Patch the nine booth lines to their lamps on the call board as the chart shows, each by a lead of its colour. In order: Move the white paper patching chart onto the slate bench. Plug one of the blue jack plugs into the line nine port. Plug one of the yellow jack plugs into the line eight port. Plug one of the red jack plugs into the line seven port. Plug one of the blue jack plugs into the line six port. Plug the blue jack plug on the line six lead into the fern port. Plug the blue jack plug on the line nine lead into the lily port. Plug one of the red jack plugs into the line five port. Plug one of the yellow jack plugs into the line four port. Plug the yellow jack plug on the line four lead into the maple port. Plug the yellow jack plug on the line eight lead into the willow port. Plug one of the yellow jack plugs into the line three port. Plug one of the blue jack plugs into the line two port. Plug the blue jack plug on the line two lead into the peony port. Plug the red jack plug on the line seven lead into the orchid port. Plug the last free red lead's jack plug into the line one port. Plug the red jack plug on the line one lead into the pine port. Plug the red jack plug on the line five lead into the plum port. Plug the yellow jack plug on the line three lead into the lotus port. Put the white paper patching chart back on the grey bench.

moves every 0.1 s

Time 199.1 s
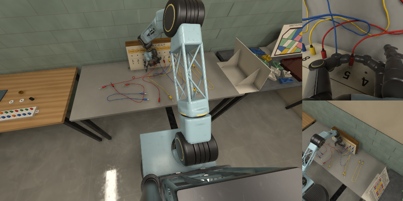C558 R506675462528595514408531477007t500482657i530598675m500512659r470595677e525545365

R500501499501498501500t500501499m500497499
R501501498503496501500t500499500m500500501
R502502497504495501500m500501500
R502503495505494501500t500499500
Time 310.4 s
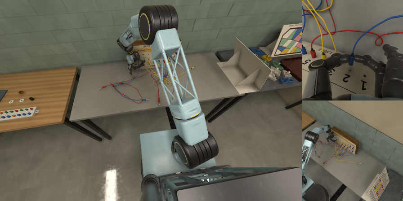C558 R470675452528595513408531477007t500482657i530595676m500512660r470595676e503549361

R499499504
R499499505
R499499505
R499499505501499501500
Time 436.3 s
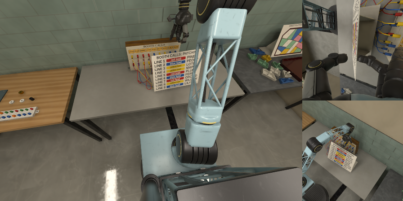C558 R550607437506594466482534592026t500474658i530622660m500523660r470621660e546526346

hold
hold
hold
hold
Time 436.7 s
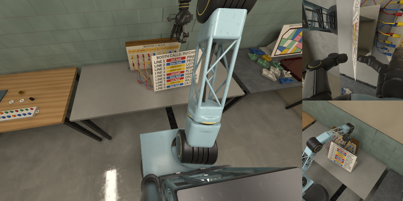C558 R550607437506594466482534592026t500474658i530622660m500523660r470624657e546526346

hold
hold
hold
hold
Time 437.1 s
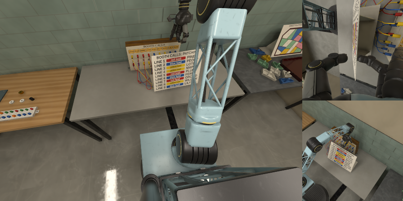C558 R550607437506594466482534592026t500474658i530622660m500523660r470624657e546526346

done
